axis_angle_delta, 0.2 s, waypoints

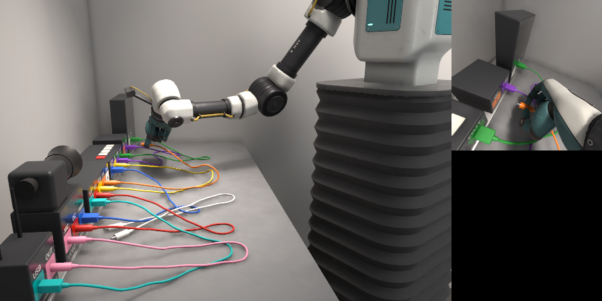R 429 -561 833, 28 -19 -94, -55 -84 0, 0, tips 18 35 106, 19 55 108, 7 45 62, -10 44 55, -22 42 51. Base. Camera 885 502 1132, -56 -78 -26, -81 59 0

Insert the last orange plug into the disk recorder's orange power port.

position: 1.3 -0.7 -1.6; rotation: -0.63 -0.73 0.28 0.2; gripper: 0.0; thumb: 0.3 1.9 -1.1; index: 0.3 -1.8 -1.2; middle: 0.0 0.0 0.0; ring: 0.0 0.0 0.0; little: 0.0 0.0 0.0
base: 0.0 0.0 0.0
